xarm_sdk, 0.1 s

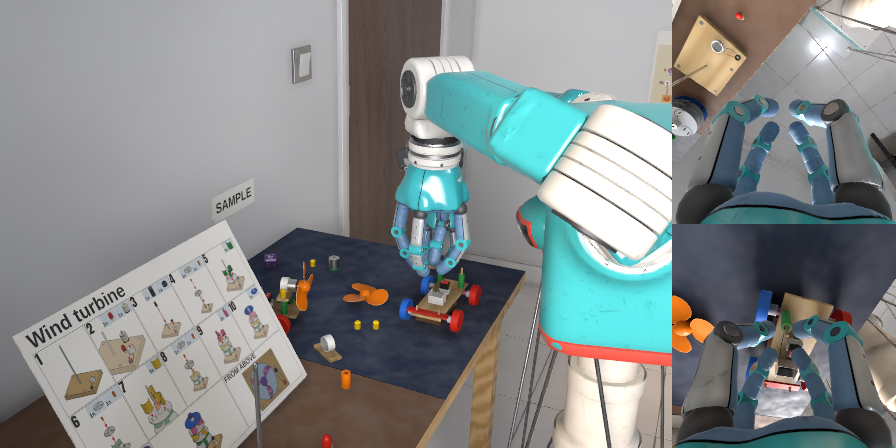R 316 -206 92, -1 1 -100, -75 66 2, 25, tips 0 -20 123, 20 0 123, 0 19 123, -18 0 123. L 268 321 327, 1 0 -100, -22 -97 0, 18, tips 0 16 123, 16 0 124, 0 -16 123, -16 0 124. Base. Camera 163 1103 689, 25 -89 -37, -96 -27 -1
right.set_servo_cartesian([316.2, -205.7, 92.1, 178.9, 0.0, -131.7])
right.set_gripper_position(171)
right.move_thumb(0.0, -19.6, 123.2)
right.move_index(19.9, 0.0, 122.6)
right.move_middle(0.0, 19.2, 122.7)
right.move_ring(-18.2, 0.0, 122.5)
left.set_servo_cartesian([267.6, 321.3, 327.2, 179.9, -0.6, -12.9])
left.set_gripper_position(122)
left.move_thumb(0.0, 15.7, 123.0)
left.move_index(16.1, 0.0, 123.7)
left.move_middle(0.0, -15.7, 123.2)
left.move_ring(-16.0, 0.0, 123.7)
base.move(0.0, 0.0, 0.0)

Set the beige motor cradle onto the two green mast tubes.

right.set_servo_cartesian([331.2, -181.6, 113.9, 178.9, 0.0, -135.7])
right.set_gripper_position(463)
right.move_thumb(0.0, -43.6, 123.2)
right.move_index(43.9, 0.0, 123.6)
right.move_middle(0.0, 43.2, 123.8)
right.move_ring(-43.2, 0.0, 123.5)
left.set_servo_cartesian([267.8, 321.4, 327.1, 179.9, -0.5, -12.9])
left.move_thumb(0.0, 15.6, 123.0)
left.move_index(15.7, 0.0, 123.8)
left.move_middle(0.0, -16.2, 123.3)
left.move_ring(-16.1, 0.0, 123.6)
base.move(-0.1, 0.0, 0.0)
